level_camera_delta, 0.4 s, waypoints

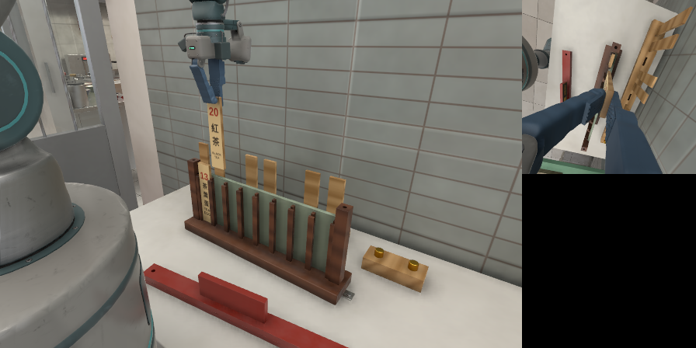R -113 137 760, 1 100 0, 59 -1 81, 8. Base. Camera 534, 0 40 92, 100 0 0

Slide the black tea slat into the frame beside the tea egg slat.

R498633497501501500492 B500500500
